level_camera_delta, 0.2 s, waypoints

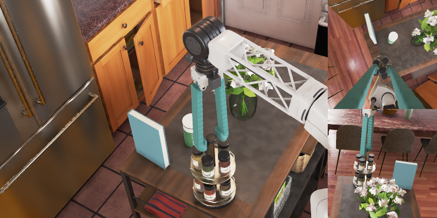R 25 1145 995, 0 100 0, 88 0 48, 53. Camera 1450, -8 70 71, 99 11 0

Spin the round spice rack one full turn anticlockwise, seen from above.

R500497500500518500500
